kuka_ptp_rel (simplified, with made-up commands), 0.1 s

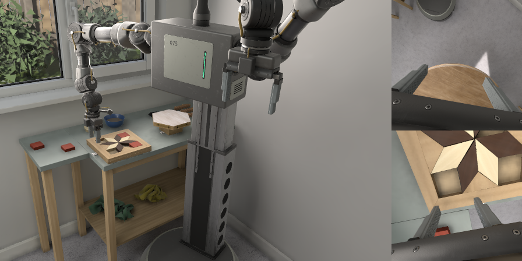R joints 36 89 -113 112 -14 -23 112, 130 -543 63, 0 0 -100, 28 96 0, 67. L joints -25 143 36 99 -79 45 131, 465 404 603, 0 0 -100, 0 100 0, 110. Torso joints 895. Base. Camera 1190 710 892, -77 -47 -43, -55 83 6

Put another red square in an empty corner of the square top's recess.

R: PTP_REL {A1 1.01, A2 -0.35, A3 1.41, A4 -3.08, A5 -2.22, A6 2.90, A7 -0.38}
